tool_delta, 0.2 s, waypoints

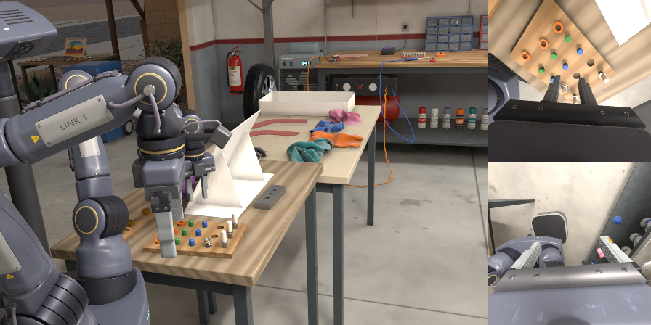R -131 344 702, 0 100 0, 3 0 -100, 110. L -176 581 1403, 0 100 1, 91 0 41, 33. Base. Camera 723, -2 33 94, 100 6 0

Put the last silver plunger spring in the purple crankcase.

R501500500500500500500 L424489556500500474500 B501500500
